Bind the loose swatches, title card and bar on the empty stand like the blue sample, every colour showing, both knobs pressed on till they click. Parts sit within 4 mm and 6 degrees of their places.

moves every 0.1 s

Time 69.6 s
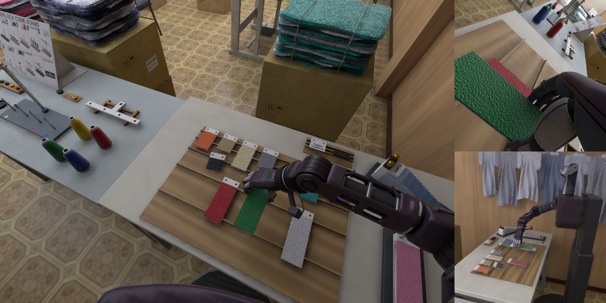C554 R524636312500600500410500544054t513505605i518572605m503572605r489572602l476568592e596586266 E515554

R555495477
R555495477
R555495478
R555495478
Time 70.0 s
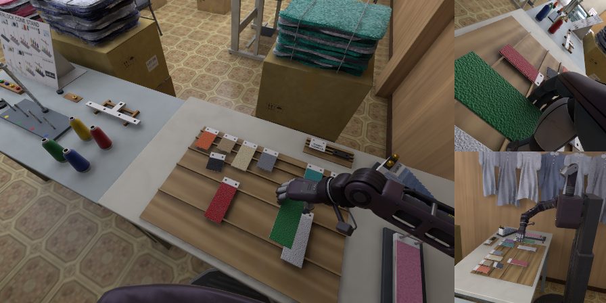C554 R546634303500600500410500544054t513505605i518572605m503572605r489572602l476568592e609576248 E515554

R555496478
R556497477
R555497477
R555497478
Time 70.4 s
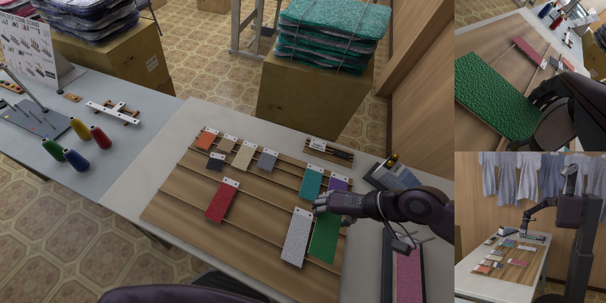C554 R569633294500600500410500544054t513505605i518571605m503572605r489572602l476568592e615566232 E515554

R555497478
R555498478
R555499478
R555499478500499499500
